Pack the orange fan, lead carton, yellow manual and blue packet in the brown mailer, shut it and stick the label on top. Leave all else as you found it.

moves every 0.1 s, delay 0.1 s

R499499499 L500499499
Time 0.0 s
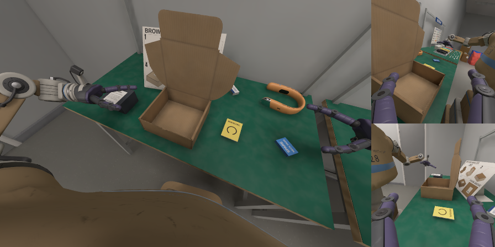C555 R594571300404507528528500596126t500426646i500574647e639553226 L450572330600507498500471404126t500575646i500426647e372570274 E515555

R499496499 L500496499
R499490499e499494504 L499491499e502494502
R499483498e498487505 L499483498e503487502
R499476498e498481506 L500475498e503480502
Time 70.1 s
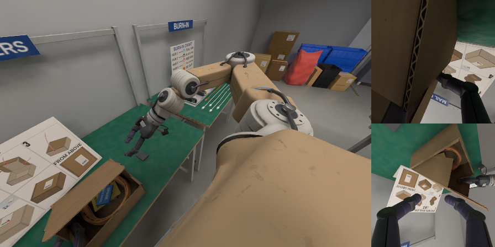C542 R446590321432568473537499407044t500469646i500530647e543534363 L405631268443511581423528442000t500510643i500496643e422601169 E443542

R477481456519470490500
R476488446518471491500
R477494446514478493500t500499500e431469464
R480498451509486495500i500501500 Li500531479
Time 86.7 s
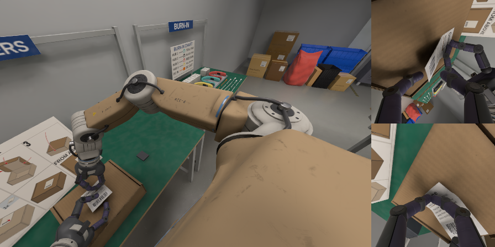C542 R407632299474593473596529506000t500490645i500502644e475541327 L425626285488555583439430537031t500521646i500473646e405586175 E443542

R509503495t500502499 L493486472t500501500i500501500
R513503492t500502499i500503502 L484484468t500496499i500507499e486477468
R518504490t500513494i500489494 L481484464t500503500i500501500e487473463
R522504487t500524487i500476484 L482487464e492476462
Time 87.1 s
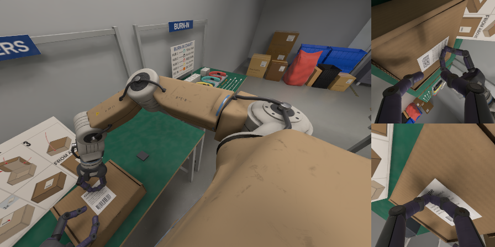C542 R410632297473592473595530506000t500488645i500500643e477540330 L421620271488555583439430537028t500521645i500477646e402579161 E443542

R526503486t500529483i500469477 L484491466t500507501i500496501
R527503486 L485494469
R526503487t500528484 L485495469t500506500i500494500
R523503488t500499502i500505504 L486495470t500504500
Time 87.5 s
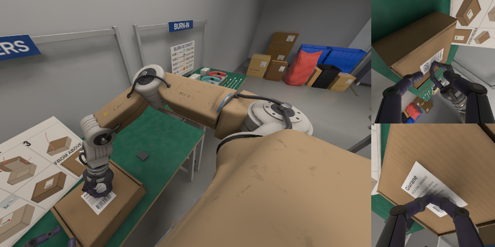C542 R418632292472592473595530506000t500490644i500500643e480539334 L414617259488555583439430537037t500528646i500473647e401573149 E443542

R520503489t500500502 L487495471t500505500i500495500
R517503491t500501501 L488495473i500496500
R515503493t500505499 L489495475
R511503496t500507497i500499500 L493496484
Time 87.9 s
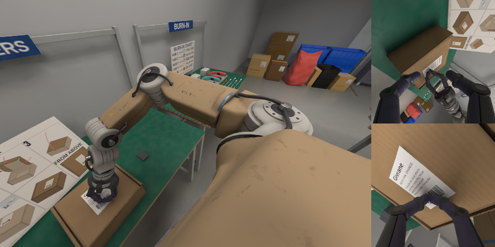C542 R424632289472592473595530506000t500487647i500500644e481539336 L409615247488555583439430537048t500533646i500468646e404565136 E443542

Rt500518491i500485491
Rt500527485i500472480 L501499500
Rt500529483i500468476
R505501501
R507494502500500498500i500470477
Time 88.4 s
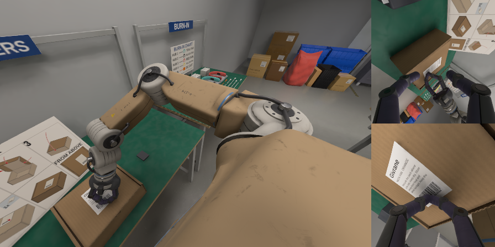C542 R425632288473592473595530506000t500489646i500499643e482539337 L407615245488555583439430537049t500533646i500467646e406562132 E443542

R509484505499500498500i500471478
R515472514t500517490i500483488e514476514
R524466525t500496498i500509500e524471521
R530464532t500482500i500529503e533472526
